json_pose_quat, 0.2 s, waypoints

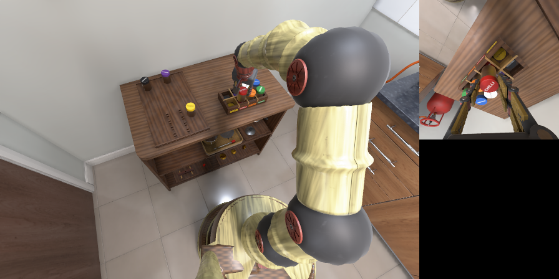R 663 16 876, 32 -15 -94, 44 90 1, 44. Camera 42 191 1536, 47 -1 -88, -2 -100 0
{"arm": {"position": [0.663, 0.016, 0.876], "rotation": [0.174, 0.223, 0.959, -0.037], "gripper": 0.044}}

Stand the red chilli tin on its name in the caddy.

{"arm": {"position": [0.663, 0.016, 0.870], "gripper": 0.036}}
